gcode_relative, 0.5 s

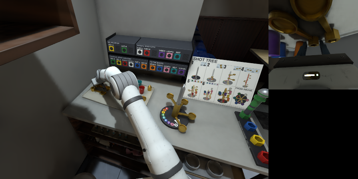R 836 353 30, 59 35 -73, -51 86 0, 44. Base. Head -6 39. Camera 9 141 621, 77 -8 -63, -11 -99 0

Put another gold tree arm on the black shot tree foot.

G91 G1 X-0.5 Y0.1 Z-0.4 A0.0 B0.0 C0.0 S0.0
